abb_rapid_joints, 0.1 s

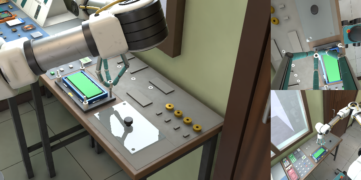R joints 117 28 -109 123 100 -73 -51, 491 -18 75, 1 0 -100, -78 63 0, 13, tips 0 -11 199, 12 7 199, -11 7 199. Torso joints 265. Base. Camera 42 -926 782, 42 69 -59, 86 -51 1
MoveAbsJ [117.3,28.3,-109.1,123.0,100.4,-73.1,-50.8], vmax, fine, tool0;
g_MoveTo 12.5;
Set_thumb [0.0,-11.5,199.2];
Set_index [11.7,6.7,198.9];
Set_middle [-11.1,6.8,198.9];
Set_torso [264.5];
Set_base [0.0,0.0,0.0];

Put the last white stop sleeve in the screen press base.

MoveAbsJ [116.9,28.2,-109.4,123.1,99.8,-72.8,-50.6], vmax, fine, tool0;
g_MoveTo 0.0;
Set_thumb [0.0,-8.0,198.0];
Set_index [5.8,3.6,196.6];
Set_middle [-7.0,4.1,197.9];
Set_base [0.0,0.1,0.0];
